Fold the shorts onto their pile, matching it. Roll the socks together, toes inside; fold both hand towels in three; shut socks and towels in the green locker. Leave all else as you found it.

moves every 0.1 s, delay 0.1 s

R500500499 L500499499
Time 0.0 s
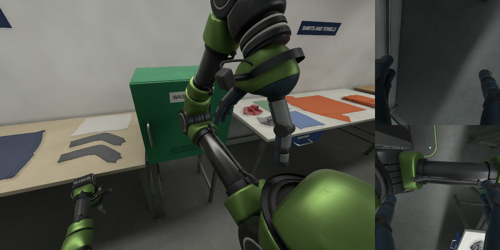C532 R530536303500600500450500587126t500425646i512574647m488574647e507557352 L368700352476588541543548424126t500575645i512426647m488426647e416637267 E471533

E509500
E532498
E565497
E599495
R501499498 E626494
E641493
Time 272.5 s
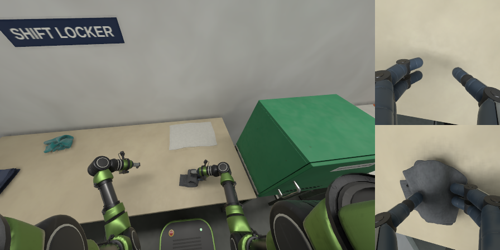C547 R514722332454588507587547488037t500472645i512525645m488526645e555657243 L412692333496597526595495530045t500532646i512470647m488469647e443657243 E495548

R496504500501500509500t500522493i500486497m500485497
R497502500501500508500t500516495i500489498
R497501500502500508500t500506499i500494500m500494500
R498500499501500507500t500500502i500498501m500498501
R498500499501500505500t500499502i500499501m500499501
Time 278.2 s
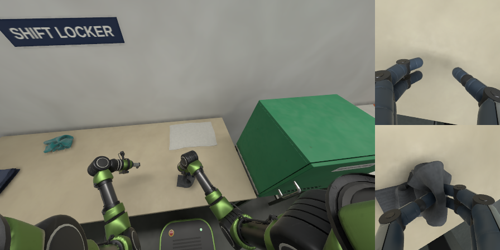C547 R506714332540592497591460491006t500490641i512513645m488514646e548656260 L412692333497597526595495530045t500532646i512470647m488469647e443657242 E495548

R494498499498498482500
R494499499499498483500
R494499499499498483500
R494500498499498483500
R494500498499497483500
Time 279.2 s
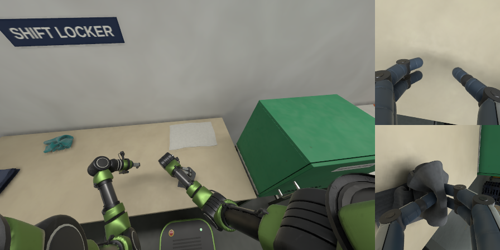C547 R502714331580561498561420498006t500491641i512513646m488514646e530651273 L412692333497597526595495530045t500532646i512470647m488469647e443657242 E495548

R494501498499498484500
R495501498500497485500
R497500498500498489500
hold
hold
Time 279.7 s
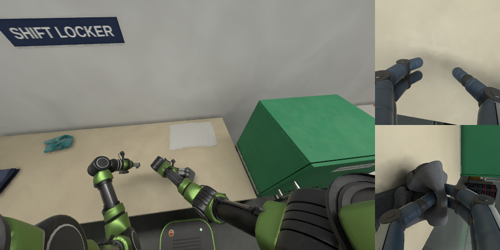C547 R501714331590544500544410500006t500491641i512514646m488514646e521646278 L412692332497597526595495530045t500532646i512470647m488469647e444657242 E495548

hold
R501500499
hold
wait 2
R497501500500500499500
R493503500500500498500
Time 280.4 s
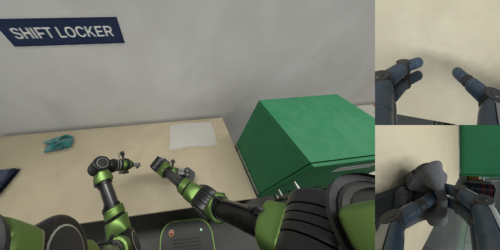C547 R500714331590544500544410500006t500491641i512514646m488514646e521646278 L412692333497597526595495530045t500532646i512470647m488469647e443657242 E495548

R490505500500500497500
R489505499500500497500
R490504499500500499500
R490504499500500502500
R491504499500500504500
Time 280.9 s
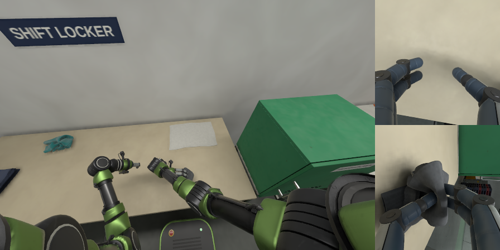C547 R496716331591541500541409500006t500491641i512514646m488514646e514641282 L412692332497597526595495530045t500532646i512470647m488469647e444657242 E495548

R491503499500500504500
R492503499500500504500
R493502499500500504500
R494502499500500504500
R496500499500500504500t500514494i500483493m500481492
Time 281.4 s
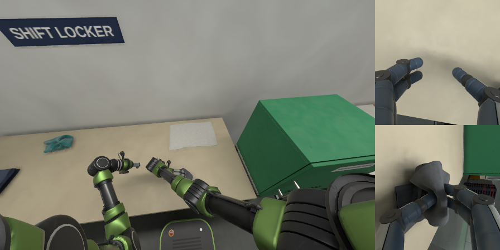C547 R492717331589546500546411500006t500491641i512514646m488514646e513640282 L412692332497597526595495530045t500532646i512470647m488469647e443657242 E495548

R498500499500500504500t500511496i500486494m500484493
R499499499500500504500t500509497i500488495m500486494
R500499499500500504500t500505499i500492496m500490496
R499499499500500504500t500496502i500500499m500499499
Rt500489503i500507500m500507500
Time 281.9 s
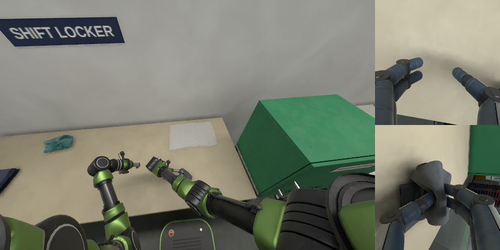C547 R491718331586551500551414500007t500489642i512513646m488514646e515642281 L412692333497597526595495530045t500532646i512470647m488469647e443657242 E495548

R499499499501500503500t500490503i500506501m500506500
R499499499500500503500t500486502i500512501m500511500
R498498499500500504500t500493501i500505500m500505500
R496497500500500507500t500494500i500506500m500506500
R494496500500500509500i500504500m500504500
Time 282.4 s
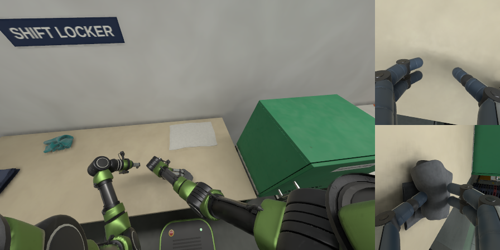C547 R490718331583555500555417500033t500474646i512524646m488524646e517643280 L412692333497597526595495530045t500532646i512470647m488469647e443657242 E495548

R492495500501500511500t500497500i500504500m500504500
R491494499500500512500t500497500i500504500m500504500
R491493499500500512500t500497500i500503500
R492492499500500512500t500496500i500504500m500504500
R494490499500500513500
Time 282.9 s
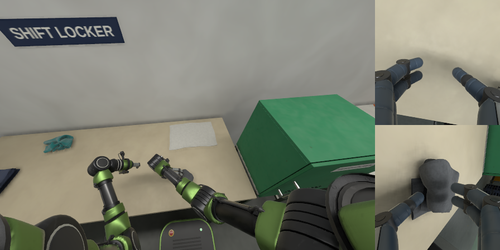C547 R486716331573568500568427500043t500469646i512529647m488530647e522647277 L412692333497597526595495530045t500532646i512470647m488469647e443657242 E495548

R497488499501500514500t500497500i500503500m500503500
R499487499500500514500
R500486499500500514500t500498500i500503500m500502500
R501486499500500514500i500502500m500502500
R501485499500500514500t500498500i500503500m500503500
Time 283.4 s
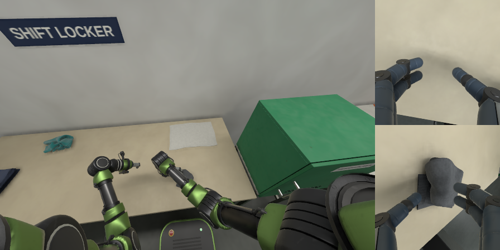C547 R483711331559581500581441500050t500466646i512533647m488533646e530651272 L412692333497597526595495530045t500532646i512470647m488469647e443657242 E495548

R502486499500500514500t500498500i500502500
R503486500501500514500t500497500i500503500m500503500
R506487499503500514500i500502500
R510488499505500514500t500497500i500503500m500503500
R512489498506499514500t500498500i500502500m500502500
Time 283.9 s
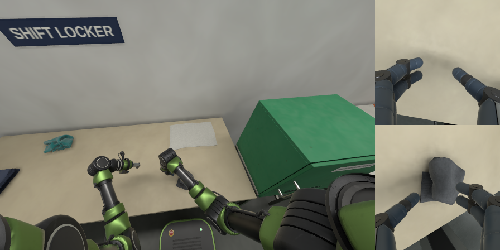C547 R484706331541591502591459500057t500462646i512536647m488536646e539654267 L412692333497597526595495530045t500532646i512470647m488469647e443657242 E495548

R514489498507499514500t500498500i500502500m500502500
R514489498507498514500
R515489499507499513500t500497500i500503500m500503500
R515489499507499513500t500498500m500502500
R515489498507499514500t500497500i500503500m500503500
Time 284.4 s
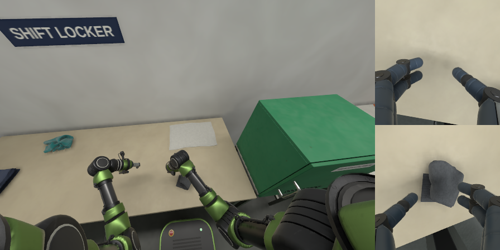C547 R489702331521597511598479498063t500459646i512539646m488539646e549657257 L412692333497597526595495530045t500532646i512470647m488469647e443657242 E495548

R515490498507498514500
R514490498507498514500t500497500i500503500m500503500
R514490499508499514500t500498500i500502500
R514490499507499513500
R511493498505500509500
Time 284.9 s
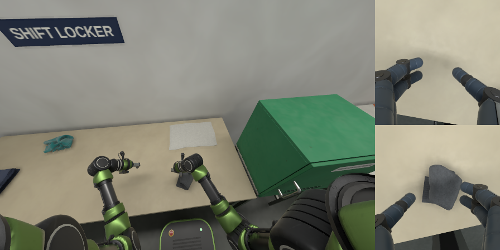C547 R494697331501598521600499499069t500456646i512543646m488543646e557657246 L412692333497597526595495530045t500532646i512470647m488469647e443657242 E495548

hold
hold
R500499500
hold
hold
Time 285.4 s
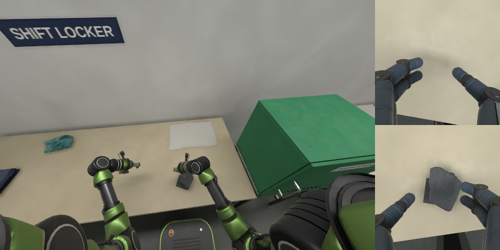C547 R496696331495597524600505499070t500456646i512543646m488543646e559657243 L412692333497597526595495530045t500532646i512470647m488469647e443657242 E495548

R501502499 L500501499
R501508499e500508500 L501508499e500508500
R501517499e500517499 L501517499e500517500
R500526499e500525499 L501527499e500525500
R500532499e501527499 L500532499e500527500
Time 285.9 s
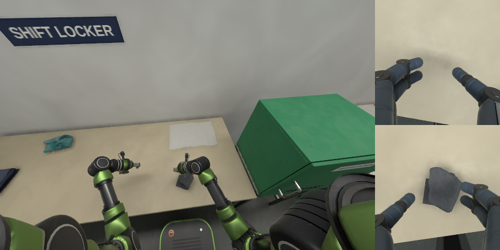C547 R496697331495597524600505499070t500456646i512543646m488543646e559658243 L412693333496597526595495530045t500532646i512470647m488469647e443658242 E495548

R500531499e500527499 L500531499e500527500
R500528499e500527499 L500528499e500527500
R500524499e500527500 L501523499e500527501
R501518499e499526501 L501517499e499526502
hold
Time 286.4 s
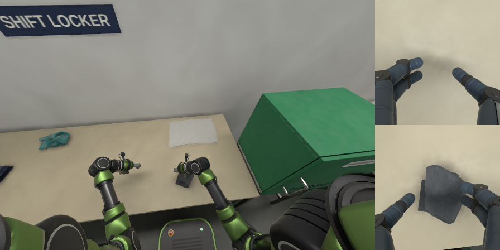C547 R496698331495597524600505499070t500456646i512543646m488543646e559658243 L412694333497597526595495531045t500532646i512470647m488469647e443658242 E495548

hold
hold
L500500499
hold
hold
R507497508t500501500i500499500m500499500 L512498509t500499500i500501500m500501500
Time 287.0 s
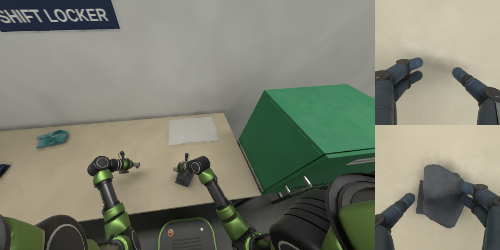C547 R496696331495597524600505499070t500456646i512543646m488543646e559657243 L412692333497597526595495530045t500532646i512470647m488469647e443657242 E495548

R513494517501500500500t500506500i500495500m500495500 L523496519
R519492525t500502500i500498500m500498500 L532494527t500495499i500503499m500504499
R521492527t500510499i500492500m500492500 L534494530t500497500i500502500m500503500
R521492527t500502500i500497500m500497500 L534494530t500496499i500503499m500503499
R521491527501501500500t500506500i500495500m500495500 L534494530501500500500t500499500i500502500m500501500
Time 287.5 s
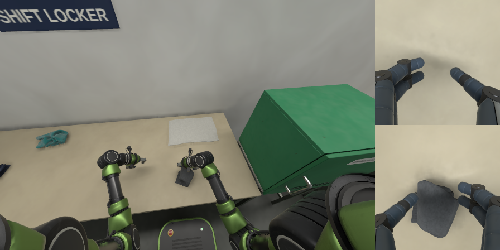C547 R502693340495597525600505499056t500463645i512537647m488537646e556657248 L423691343496597525595496531038t500528645i512472646m488473646e442657246 E495548

R521491526t500500501i500499500m500499500 L534493530t500497500i500502500m500502500
R521491526t500502500i500497500m500497500 L535494529t500501500i500499500m500499500
R521491526t500503500i500497500m500497500 L534494529t500497500i500502500m500502500
R521491527501501500500t500503500i500497500m500497500 L534494530t500501500i500499500m500499500
R521491527t500505499i500497499m500497499 L534494530501500500500t500496499i500502500m500502500
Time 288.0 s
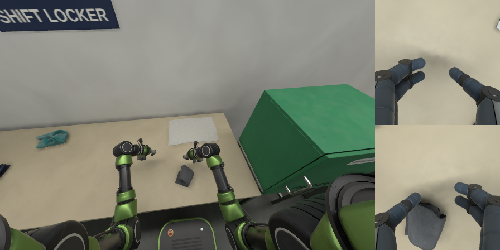C547 R511690351495597526600505499049t500467646i512533647m488533647e553657256 L437688356496597526595496531035t500526645i512474646m488474646e441656254 E495548

R521491527t500510498i500493499m500493499 L534494530t500499500i500502500m500502500
R521491527501500499500t500502500i500498500m500498500 L534493529t500496500i500503500m500503500
R521491527t500506499i500495500m500495500 L534493529501501500500t500500501
R521493527501501499500t500500501i500500501m500500501 L533495528t500498500i500502500m500502500
R521494528501501500500t500505500i500496500m500496500 L531497528t500493498i500505499m500506499
